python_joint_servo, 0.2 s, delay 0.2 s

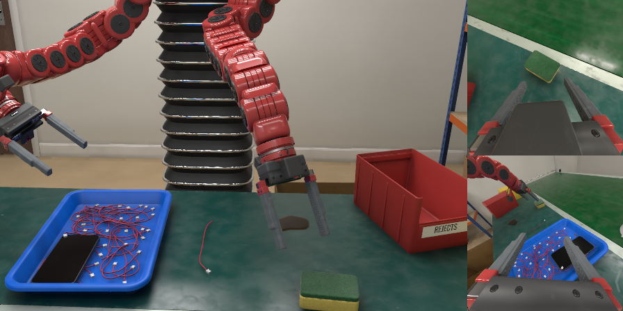R joints 71 21 -26 6 43 -32 115, 688 -198 186, 34 84 -43, 82 -49 -30, 80. L joints -40 25 27 3 0 -19 22, 804 257 90, 49 30 -82, 51 -86 -1, 80. Torso joints 640. Camera 1528 174 524, -93 -5 -37, -5 100 0
right.servo_j([1.232, 0.365, -0.457, 0.110, 0.758, -0.552, 2.011])
right.gripper.move(0.080)
left.servo_j([-0.698, 0.430, 0.466, 0.046, 0.000, -0.337, 0.391])
left.gripper.move(0.080)
torso.move(0.640)

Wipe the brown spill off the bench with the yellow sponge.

right.servo_j([1.236, 0.368, -0.462, 0.112, 0.763, -0.553, 2.026])
left.servo_j([-0.705, 0.434, 0.471, 0.047, -0.004, -0.341, 0.384])
torso.move(0.624)
